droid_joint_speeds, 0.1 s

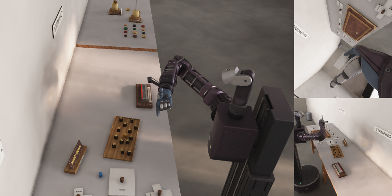R joints 108 46 -81 125 -54 12 -10, 383 83 1238, 9 81 57, 2 58 -82, 60, tips 13 -11 103, 13 88 104, 5 37 63, -9 34 56, -18 33 50. Torso joints 578. Base. Camera 427 1104 1983, 1 -81 -58, -99 -7 9

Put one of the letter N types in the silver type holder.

[0.12, 0.32, -0.62, 0.04, 1.19, -1.24, 1.19, 0.26, 0.000, 0.000, 0.000, 0.000, 0.000, 0.000, 0.000, 0.000, 0.000, 0.000, 0.000, 0.000, 0.000, 0.000, 0.000, 0.001, 0.000, 0.000, 0.00]
